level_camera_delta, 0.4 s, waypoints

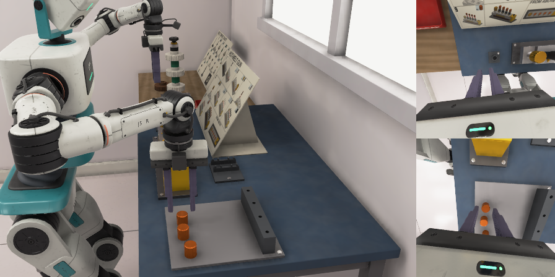R -69 571 832, 0 100 0, 100 0 7, 42. L -197 448 1488, 0 100 0, 24 0 -97, 21. Base. Camera 627, 0 43 90, 100 1 0

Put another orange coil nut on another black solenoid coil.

R500530500500500500500 L500500500 B500500500
